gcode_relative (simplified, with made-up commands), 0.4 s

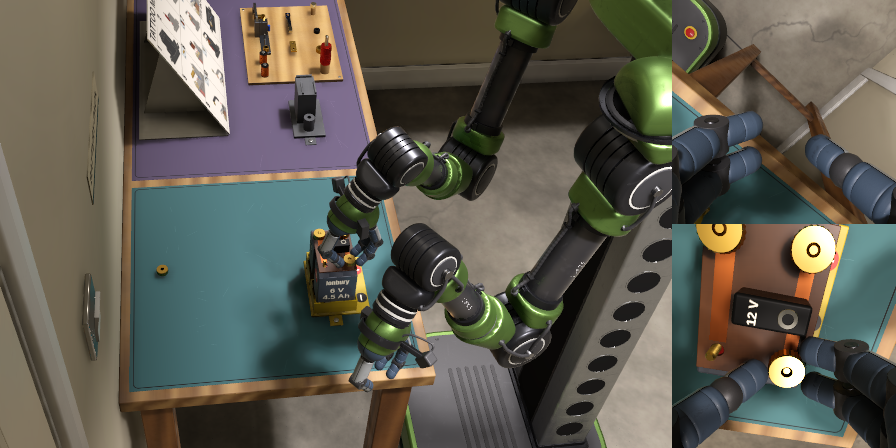R 440 80 129, -1 -1 -100, -96 -29 1, 18, tips 0 -18 144, 12 17 146, -12 17 146. L 440 349 173, 0 0 -100, 77 64 0, 25, tips 0 21 145, 12 -21 147, -12 -20 147. Base. Camera 677 1080 1365, -14 -65 -75, -99 14 6

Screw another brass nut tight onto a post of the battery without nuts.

T1 G91 G1 X0.3 Y-0.5 Z0.1 A-0.2 B0.1 C-27.0 S1.9
T1 M100 (thumb) 0.0 6.7 -3.3
T1 M100 (index) 0.0 -6.0 -1.3
T1 M100 (middle) 0.0 -6.3 -1.2
T2 G91 G1 X0.0 Y-0.4 Z0.1
